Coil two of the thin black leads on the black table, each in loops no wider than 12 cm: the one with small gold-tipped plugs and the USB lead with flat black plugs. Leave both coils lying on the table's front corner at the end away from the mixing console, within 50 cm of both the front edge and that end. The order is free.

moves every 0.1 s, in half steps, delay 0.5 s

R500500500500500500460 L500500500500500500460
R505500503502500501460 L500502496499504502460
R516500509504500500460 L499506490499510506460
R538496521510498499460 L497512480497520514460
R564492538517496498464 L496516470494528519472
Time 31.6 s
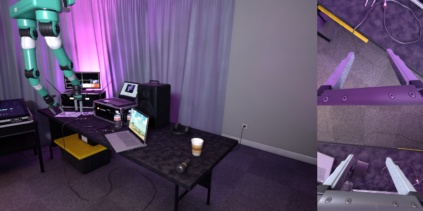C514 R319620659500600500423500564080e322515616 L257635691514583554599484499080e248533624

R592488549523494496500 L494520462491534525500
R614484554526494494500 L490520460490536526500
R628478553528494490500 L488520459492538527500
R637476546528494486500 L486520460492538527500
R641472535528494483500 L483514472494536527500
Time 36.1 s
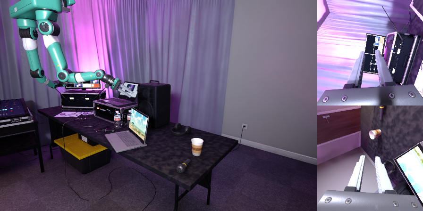C514 R455563568583555500448577537024e342531567 L264562752524496597525597498025e248533640

R455442367463516493500 L551486491517522539500
R446442371462516495500 L551490491517524539500
R439440375461518497500 L549494490517524539500
R433440378463518497500 L547498489517524539500
R425440383462518499500 L546502487517522539500
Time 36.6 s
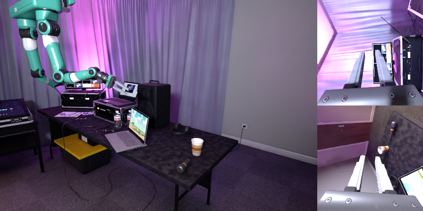C514 R450552540587546482457588521024e337532564 L274556752539492592498600509025e248532642

R419438386461520501500 L544504486517522539500
R413438392461520504500 L543510485515522538500
R409438397460522505500 L541514484515524538500
R402438404461522508500 L537518484514524540500
R396438411460524510500 L534520484514524540500
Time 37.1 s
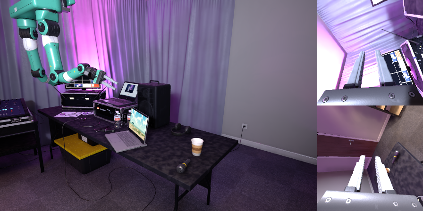C514 R437539514585536461461592501024e332533563 L284555750556495583473593524025e248532644

R393436418459524512500 L530524482514522540500
R391436424460524514500 L528528483512522541500
R394440435464524515500 L524532481512522541500
R404448447470522513500 L519534483512522541500
R427462462478518511500 L514536483512522541500
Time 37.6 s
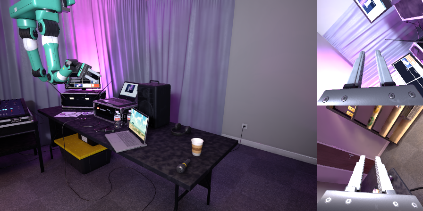C514 R420528494577527442457589483024e328533564 L292558747568503574455581538025e248532646

R452474476484512507500 L509538484511522543500
R475486488 L504540484509522542500
L500542484509522542500
L494544485508522543500
L489546487508522543500
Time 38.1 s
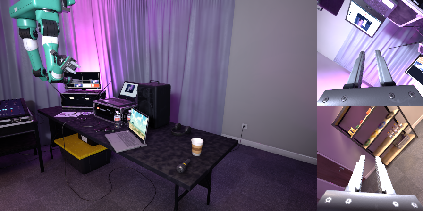C514 R399516480565516426445578469024e324533567 L297564744575518563441561553025e248531648

L483546489506520542500
R500500500 L477546487505520544500
L472546489505518544500
L466544491505518544500
L461544492503518545500
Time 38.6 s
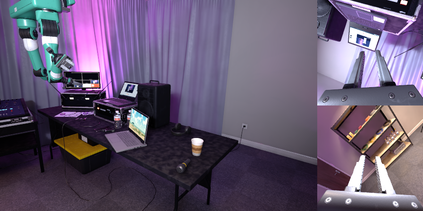C514 R394513478561514422442575468024e323533568 L297573740576539552435535568025e248531650

L457540495504516543500
L461534497502514538500
L467526498502510529500
L480514498501506519500
hold
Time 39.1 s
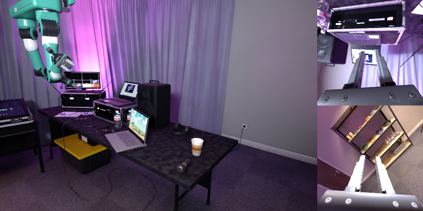C514 R394513478561514422442575468024e323533568 L292582738568558545437515576025e248530652

L498502499
hold
hold
hold
B503501502
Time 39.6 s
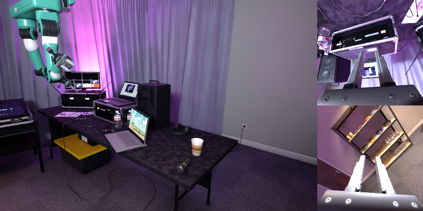C514 R394513478561514422442575468024e323533568 L285587737557571541442500582025e248530653

B511505509
B522511519
B533517528
B542522536
B549526542
L499500502 B554528546
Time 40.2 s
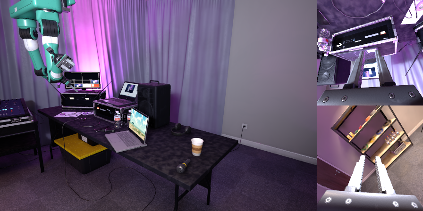C514 R396513481562514423442575467024e324533571 L284588739556572541441500581025e248530655

B556529548
B556530548
B553528545
B548525541
B540521535
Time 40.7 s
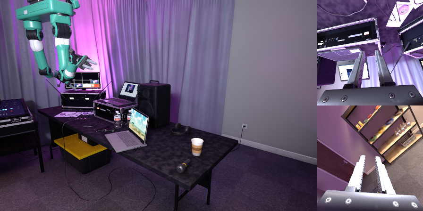C514 R414513517571514431447575461024e331533594 L272588760551572547432500573025e246530670

B531516527
B521511518
B509505508
hold
hold
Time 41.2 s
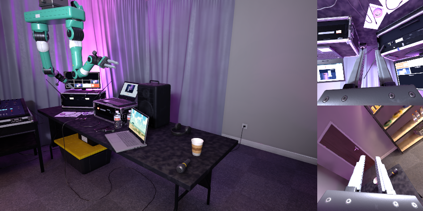C514 R431513572582514444454575452024e336533634 L250588787542572555421500561025e240530694

hold
hold
hold
R500504500 L500504500
R500510500e500510500 L500510500e500510500
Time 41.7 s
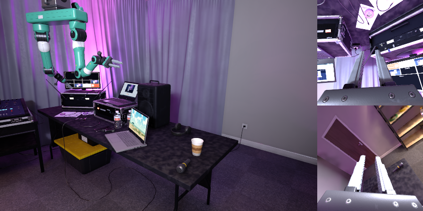C514 R434513586584514448456575450024e336533647 L243588793540572557418500557025e237530702

R500520500e500520500 L500520500e500520500
R500530500e501532498 L500528500e500532500
R500538500e501542498 L500538500e500542500
R500548500e500550500 L500548500e500550500
R500558500e497554501 L500558500e499554502
R500566500e494554503 L500568500e498554503
R500564500e496554503 L500564500e499554502
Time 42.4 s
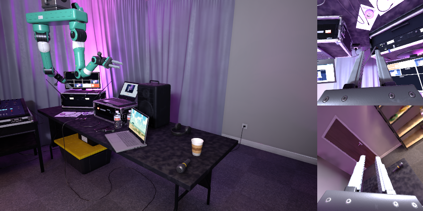C514 R434515586584514448456575450024e336536647 L243590793540572557418500557025e237532702

R500562500e496554503 L500560500e499554502
R500556500e499554502 L500556500e500554500
R500552500e500554500 L500552500e500554500
R500552500e500554500 L500552500e500554500
R500554500e500554500 L500554500e500554500
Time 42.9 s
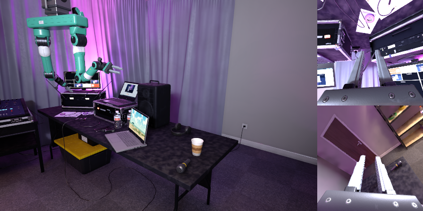C514 R434525586584514448456575450024e336544648 L243600793540572557418500557025e237541702

R500554500e500554500 L500554500e500554500
R500556500e500554500 L500554500e500554500
R500554500e500554500 L500552500e500554500
R500552500e500554500 L500552500e500554500
R500554500e500554500 L500554500e500554500
